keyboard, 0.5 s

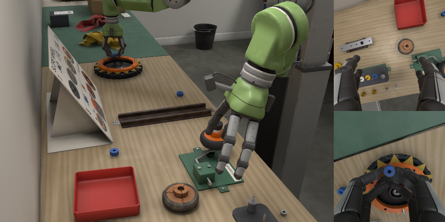R -232 565 1565, 0 100 0, 100 0 2, 20, tips 18 -17 147, 18 18 146, -18 6 143, -18 -7 143. L 118 407 591, -31 95 -8, -2 8 100, 126, tips 18 74 147, 18 -74 147, -18 -74 147, -18 74 147. Base. Camera 1438, 1 48 88, 100 -1 0

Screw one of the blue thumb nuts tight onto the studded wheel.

R> a14 w7 e53 x14 thumb 0 -3 2 index 0 3 2 middle 0 4 2 ring 0 -4 2
